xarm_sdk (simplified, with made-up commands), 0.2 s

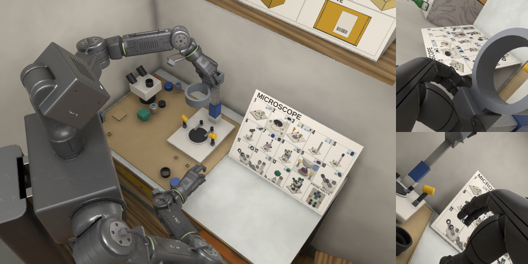R 397 142 87, 58 32 -75, 62 42 66, 55, tips 13 6 104, 20 73 105, 5 73 106, -8 34 55, -18 32 50. L 534 403 287, 26 16 -95, -50 87 1, 38, tips 13 -12 105, 21 -64 106, 4 -63 105, -8 -36 47, -18 -35 43. Base. Camera 149 -554 1278, 21 59 -78, 94 -34 0
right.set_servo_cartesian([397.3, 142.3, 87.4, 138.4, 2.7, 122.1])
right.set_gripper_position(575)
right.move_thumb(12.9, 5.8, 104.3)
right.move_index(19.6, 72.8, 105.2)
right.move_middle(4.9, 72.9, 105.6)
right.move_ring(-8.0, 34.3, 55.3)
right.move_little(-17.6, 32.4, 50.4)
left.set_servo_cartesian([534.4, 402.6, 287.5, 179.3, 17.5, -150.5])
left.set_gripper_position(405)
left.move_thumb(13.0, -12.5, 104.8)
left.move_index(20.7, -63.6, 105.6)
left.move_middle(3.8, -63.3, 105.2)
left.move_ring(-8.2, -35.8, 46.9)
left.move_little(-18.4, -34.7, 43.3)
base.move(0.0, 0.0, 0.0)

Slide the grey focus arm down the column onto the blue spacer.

right.set_servo_cartesian([397.1, 142.2, 87.7, 138.3, 2.7, 122.1])
right.set_gripper_position(576)
right.move_thumb(13.0, 5.5, 104.2)
right.move_index(19.5, 72.6, 105.2)
right.move_middle(4.9, 72.8, 105.6)
right.move_little(-17.9, 32.9, 49.9)
left.set_servo_cartesian([533.9, 402.2, 274.4, 178.9, 17.1, -150.6])
left.set_gripper_position(247)
left.move_thumb(15.5, -49.4, 91.8)
left.move_index(18.0, -42.7, 99.6)
left.move_middle(3.8, -44.4, 98.2)
left.move_ring(-8.3, -36.0, 46.7)
left.move_little(-18.2, -34.7, 43.3)
base.move(0.0, -0.1, 0.0)
